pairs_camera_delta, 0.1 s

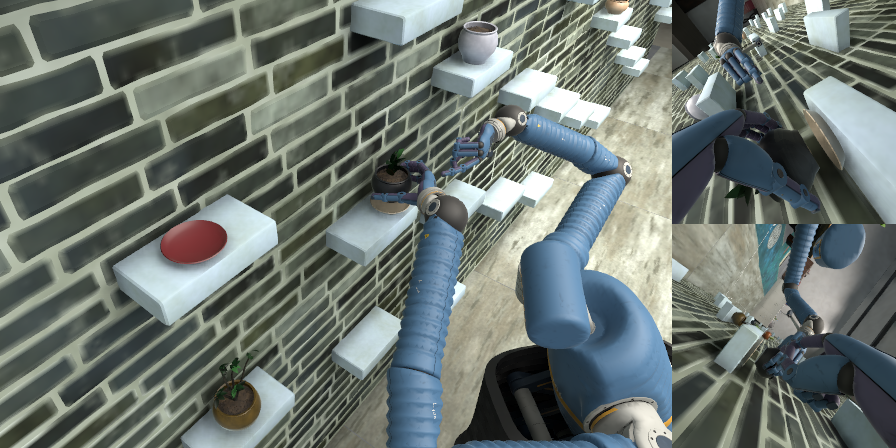R 274 -186 1374, -99 11 4, 4 62 -79, 0, tips 35 90 107, 30 118 142, 6 30 68, -9 28 62. L 127 -90 1255, -75 -16 64, -61 54 -58, 93, tips 15 6 145, 24 -101 142, 6 -103 142, -10 -98 137. Camera 1836, 1 -77 -64

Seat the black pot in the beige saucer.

R: position x=+0 y=+0 z=+0 thumb thumb_x=+1 thumb_y=+0 thumb_z=+0 index index_x=+0 index_y=+0 index_z=+0 middle middle_x=+0 middle_y=+0 middle_z=+0 ring ring_x=+0 ring_y=+0 ring_z=+0 | L: position x=+1 y=-1 z=+12 rotation rx=+0.1 ry=+0.2 rz=+0.0 grip=-15 thumb thumb_x=+0 thumb_y=-35 thumb_z=+3 index index_x=-3 index_y=+29 index_z=-1 middle middle_x=+1 middle_y=+17 middle_z=-1 ring ring_x=+1 ring_y=+8 ring_z=+0
